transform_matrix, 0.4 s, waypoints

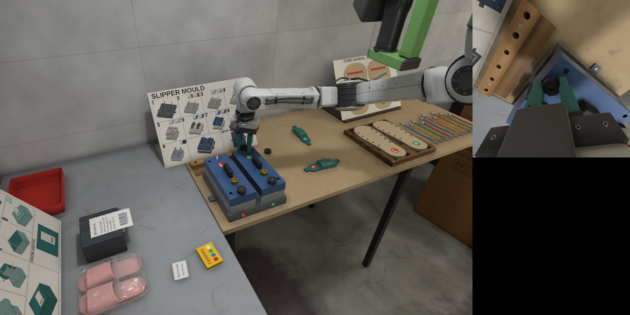R 806 361 86, 0 0 -100, -62 -78 0, 29. Base. Camera -56 762 717, 75 -32 -58, -39 -92 1
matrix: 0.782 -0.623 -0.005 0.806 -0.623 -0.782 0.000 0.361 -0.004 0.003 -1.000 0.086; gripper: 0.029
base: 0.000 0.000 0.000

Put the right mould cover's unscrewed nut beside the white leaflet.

matrix: 1.000 -0.017 -0.004 0.806 -0.017 -1.000 -0.003 0.361 -0.004 0.003 -1.000 0.087; gripper: 0.020
